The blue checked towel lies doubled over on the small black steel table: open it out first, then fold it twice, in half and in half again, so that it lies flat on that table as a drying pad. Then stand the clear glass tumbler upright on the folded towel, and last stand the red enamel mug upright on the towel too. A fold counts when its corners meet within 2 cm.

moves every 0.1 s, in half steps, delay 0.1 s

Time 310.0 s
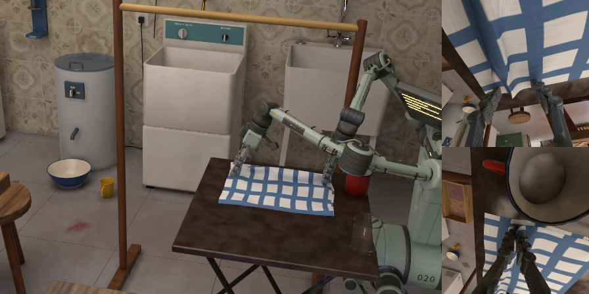C525 R598710662482597514482510402004e645631728 L523713678463593507483501401069e606670616

R501506503494500501506
R503508507489500503513
R504508509487500502500
R500510512487500502522 L498506503501500498506
R495502504500500500500 L497506505498500499500
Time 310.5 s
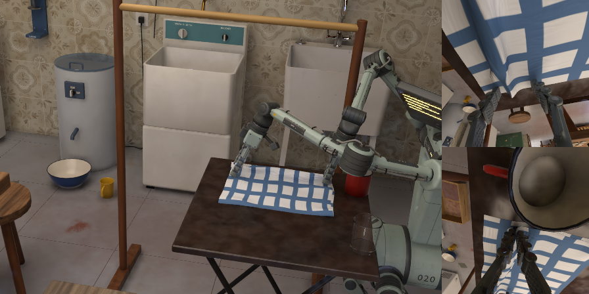C525 R600712662480598508483505402014e646630733 L523713678463592508483501401069e606671616

hold
R495502504501500498500
hold
hold
R497504501
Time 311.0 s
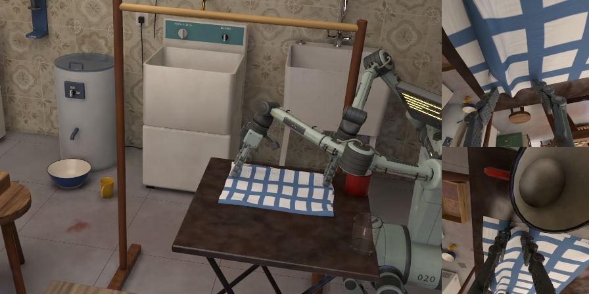C525 R599711662480598509483505402026e646630732 L523712679463592507483500401075e606671616

Re506494494
Re514488490
hold
Re494506506
hold
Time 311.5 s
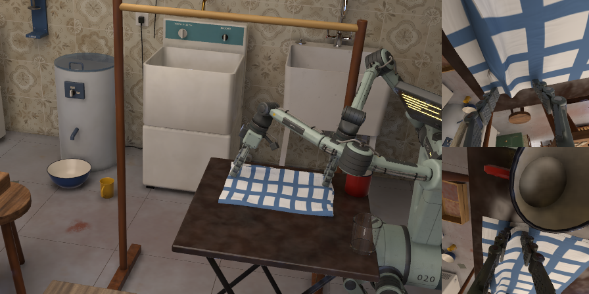C525 R599711662480598509483505402026e647629731 L523713679463593507483501401075e606671616

hold
hold
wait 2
Re510490492
Re529474476
Re541464464
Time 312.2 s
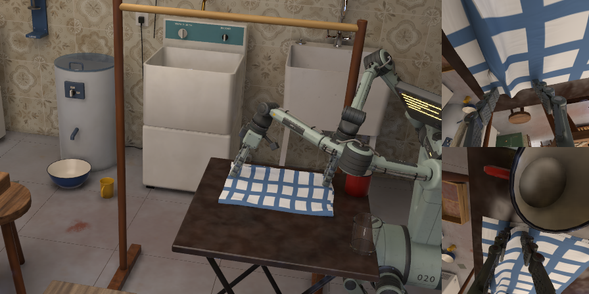C525 R599712662480598509483505402026e649627729 L523713679463593507483501401075e606671616

Re546466460
Re545470458
Re539476463
hold
hold
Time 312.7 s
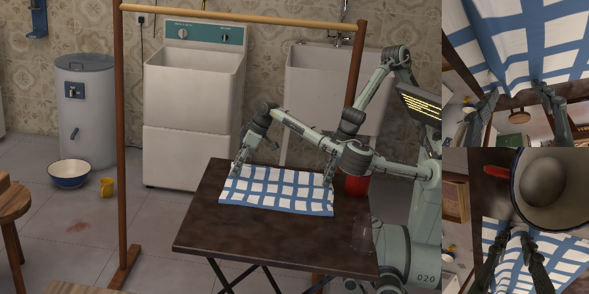C525 R599711662480598509483505402026e659620720 L523713679463593507483501401075e606670616

hold
R501504503494500501500 L497504501
R501506503490500501500e494500529 L497506501
R501506503493500500500e489504526 L497506501501502498500
R500506500497500501508e488506516 L498506499501502498503
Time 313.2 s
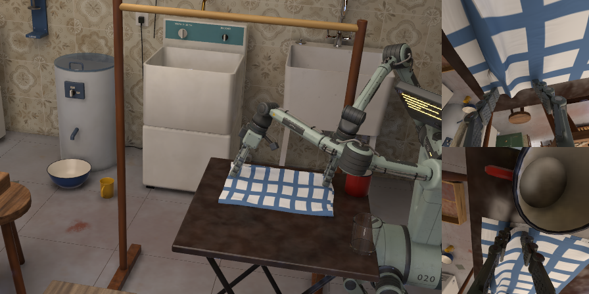C525 R599712663480598504483501402026e658620724 L523713679463593507483501402075e606671616

R501506503 L500508500500500500500
R502506508501500498516 L498508503500500500506
R501506510 L498508503
R501506510500500500515 L500506504500500500503
R501504510 L500508504
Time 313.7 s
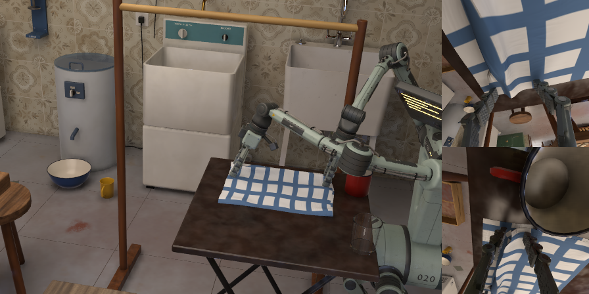C525 R600712664480598503483500402043e657620727 L523713679463593508482501402083e606671617

R501504510501500498510 L498506503498500499503
R501504510 L498508503
R501506510502500501511
R501506510502500501500 L499506502
R501506510501500498511 L500508504500500500506
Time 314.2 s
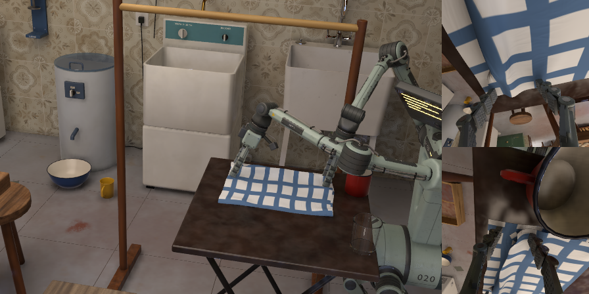C525 R600713667479598504483500402066e658619729 L523714680463593507482500402088e606671618

R501506510
R499506509500500500510 L498508503500500500503
R501506510 L498508503
R499506509 L498506503
R500506504503500499500
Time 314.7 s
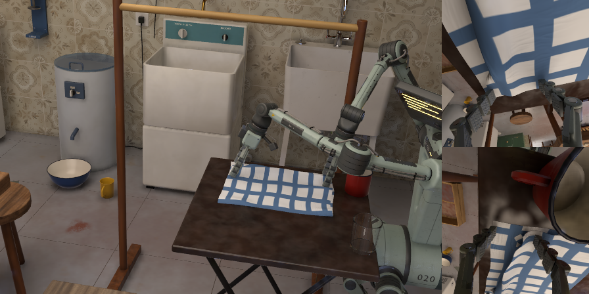C525 R600714669479598503483499402082e658619731 L523715681463593507482500402097e606671619

hold
hold
R499500502 L499502502
R499488502e501484494 L499490502e500486500
R500472500e501466494 L499472502e501468498
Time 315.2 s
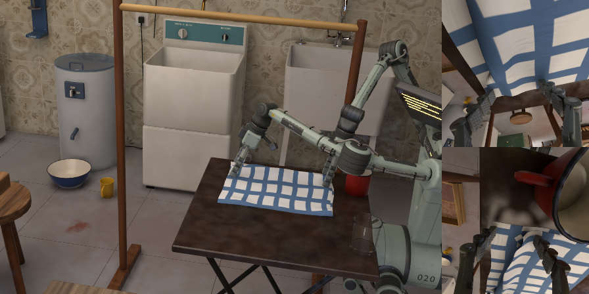C525 R600713670480598503483500402082e658618730 L522714681463593507482500402096e606670619

R501454498e501456498 L500454500e500456500
R500446500e503456502 L500446500e502454501
R499454502e502458501 L500452500e500458500
R500460500e500460500 L500458500e500460500
R500462500e500460500 L498464499e501460498
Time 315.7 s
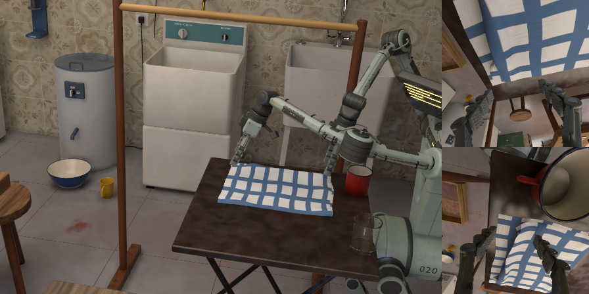C525 R600701670480598504483501402082e658606730 L522702682463593507482500402097e606658619

R500460500e500460500 L500462500e500460500
R500466500e498460499 L500466500e499462497
R500480500e498470496 L500480500e499472497
hold
hold
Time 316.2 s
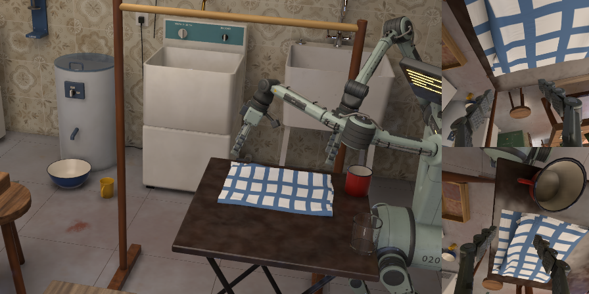C525 R600693670480598504483501402082e658598730 L522694681463593507482500402097e606650619

hold
hold
hold
R503498499500500500488 L505500496501506498503
R507494497 L511500493499514497500
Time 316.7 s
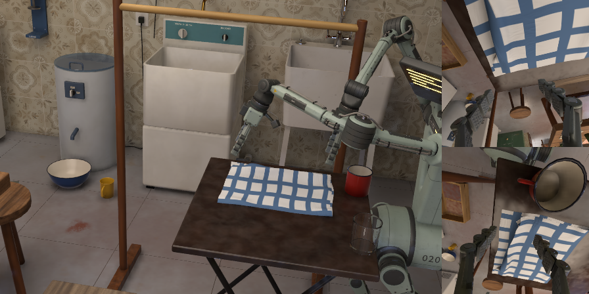C525 R600693670480598504483501402082e658598730 L522694681463593507481501402097e606650618

R509488496498500499500 L517500487498522496500
R513486498 L520500487496528495500
R514484500 L522502483497530493500
R515484498501500498500 L525500483497532493500
R515484495 L526500481495534492500
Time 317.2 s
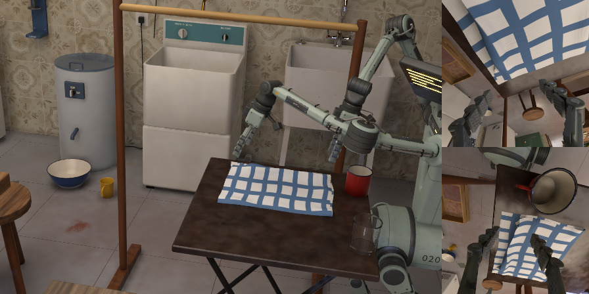C525 R604690669480598503483500402070e660596731 L528694678470594513458500409100e607652611

R514484497499500497500 L527502484495534492500
R515484498 L525502483495534492500
R515484498 L526502481494534494500e505498480
R515484498 L526502481494534494500e508496479
R515486498499500497500 L528502482497534493500
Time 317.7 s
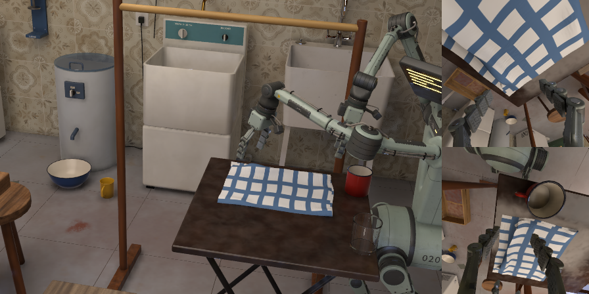C525 R608685668482598503483500402070e663594733 L535695673481597517431499428100e608652605

R517488499 L528506482495532492500
R520488498499500497500 L526506481494532494500
R522488499e515492502 L526506481493534496500
R522490499499500497500e515492502 L527508479490534496500
R523492500 L529510480489532498500
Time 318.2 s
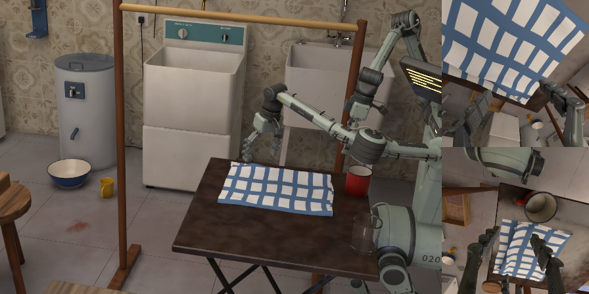C525 R613682668483599503483500402070e666592734 L543696667491598516411499454100e609654600

R523492500499500497500 L528510482491532499500
R525492501500500496500 L527510479490534496500
R525492501500500496500 L527512479490534496500
R525492501499500497500 L529512480492532497500
R525492501499500497500e500500514 L530510479492532497500e509496482
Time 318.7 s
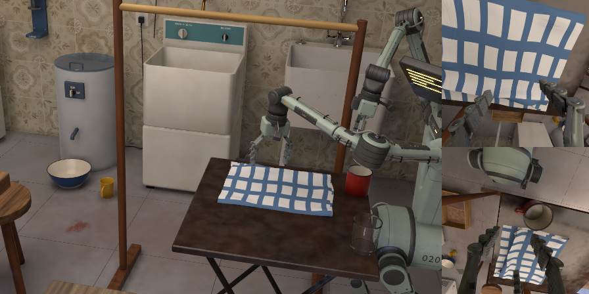C525 R620679668486599502483500402070e669591737 L550699662496600509401498485100e611655595

R523494500500500496500e494502517 L527510479490532496500
R522494502e494504517 L526510481489532498500
R521494501499502497500e499500513 L523510482492528497500
R519494500e504498509 L518508486494522499500
R509498501499500497500e502498504 L511504493497512498500
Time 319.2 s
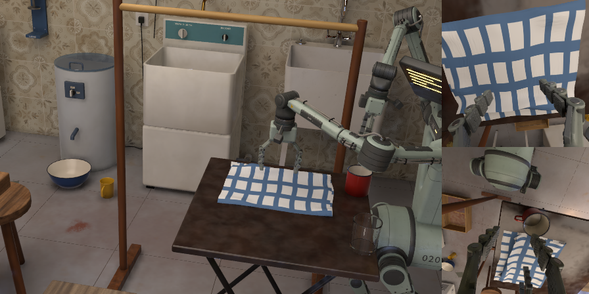C525 R626677668489599502482500402070e669591740 L558702656500600502401499514100e613655591

R502500501 L504502498498504499500
hold
hold
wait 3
L500498500
hold
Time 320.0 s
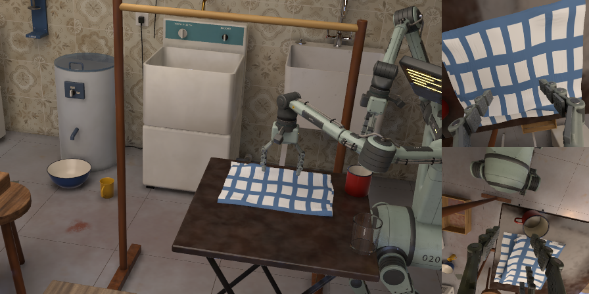C525 R627677669490599502482500402070e669591741 L558702656500600500402500517100e613655591

hold
hold
L500518500
L500538500
L500546500
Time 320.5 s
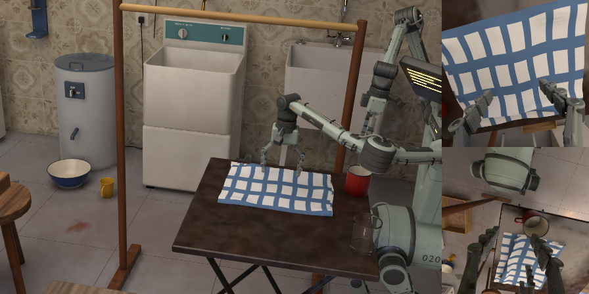C525 R627677669490599502482500402070e669591741 L559706656500600500402500517100e613656591

L500544500
L500538500
L500530500
L500520500
L500512504
